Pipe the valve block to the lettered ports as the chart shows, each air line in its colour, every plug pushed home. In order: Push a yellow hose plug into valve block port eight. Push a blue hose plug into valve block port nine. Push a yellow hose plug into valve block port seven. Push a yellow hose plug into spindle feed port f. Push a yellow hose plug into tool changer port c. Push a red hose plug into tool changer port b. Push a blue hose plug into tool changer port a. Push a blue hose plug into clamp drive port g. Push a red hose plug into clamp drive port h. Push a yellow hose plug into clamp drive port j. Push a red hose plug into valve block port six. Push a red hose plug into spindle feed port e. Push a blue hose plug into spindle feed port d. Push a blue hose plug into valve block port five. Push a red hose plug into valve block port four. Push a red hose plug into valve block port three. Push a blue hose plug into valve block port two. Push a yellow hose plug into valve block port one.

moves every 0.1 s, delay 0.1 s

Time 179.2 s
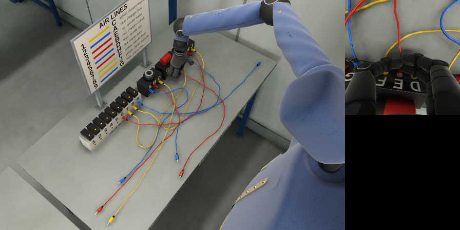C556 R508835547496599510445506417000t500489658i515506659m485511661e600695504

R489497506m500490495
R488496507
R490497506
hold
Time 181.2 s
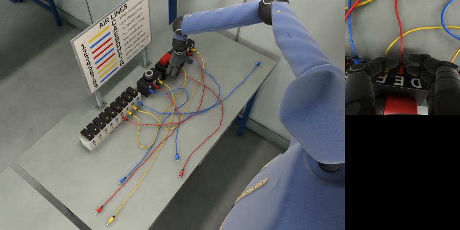C556 R507834549496599510445506417023t500476659i515522660m485522660e598694504

hold
R501498498
R503495496
R505491494
R511485492
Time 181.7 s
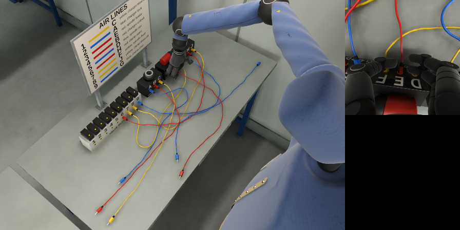C556 R507833548496599510445506417023t500476659i515522660m485522660e600693504

R518479488500501500500
R527476488500505500500
R538475491499510500500
R549479496498516499500e541491500
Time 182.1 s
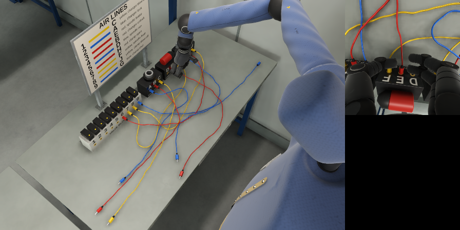C556 R515826544496599511442506418023t500476659i515522660m485522660e610690505

R555485502498522499500e542493498
R557490507497526499500
R558494510497527500500
R557496511498527500500
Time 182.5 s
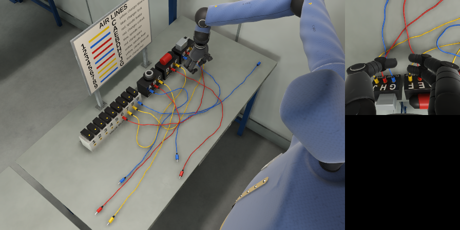C556 R541819545499600508417504444023t500476659i515522660m485522660e636687504

R557497512498528500500
R556498513497528500500
R555498513498527500500e532501492
R557498513498527500500e532498491
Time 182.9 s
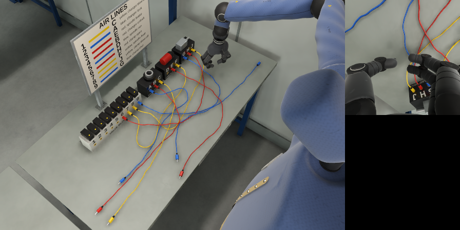C556 R565819551502600505402502483023t500476659i515522660m485522660e653687500

R556498513498527500500
R558498513498528501500
R557499513499527501500
R558500513499527501500
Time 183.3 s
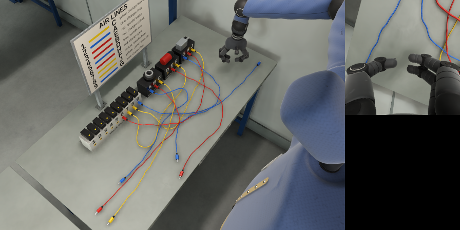C556 R590819557502600502403501524023t500476659i515522660m485522660e669687494

R557502513499527501500
R555505513499523501500
R549507511500516501500
R538511508500509500500
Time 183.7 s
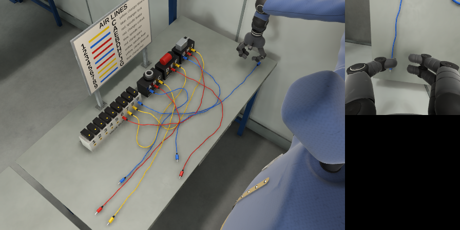C556 R615821563500600500418500558023t500476659i515522660m485522660e681688489

R525514505500505500500e499502500
R513514501
R505510500
R501505498
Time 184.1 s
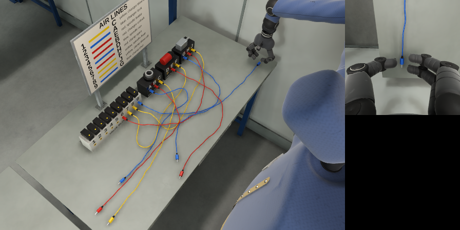C556 R624828565500600499422500563023t500476659i515522660m485522660e681688489

R500500498
hold
hold
hold
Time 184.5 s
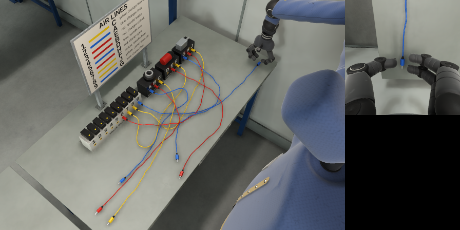C556 R625829565500600500422500563023t500476659i515522660m485522660e681688489

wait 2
R499498498
hold
R499498499
hold
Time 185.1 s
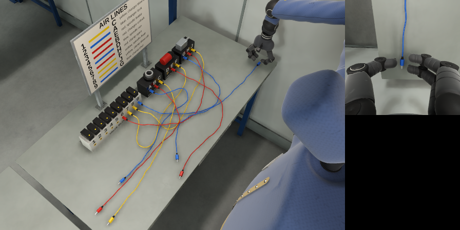C556 R624829565500600500422500563023t500476659i515522660m485522660e681688489

hold
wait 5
R501498498
hold
hold
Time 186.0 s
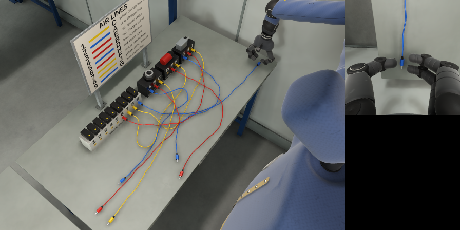C556 R624829565500600500422500563023t500476659i515522660m485522660e681688489

hold
R501505500
R503514502
R504520503501499500500
R503522502
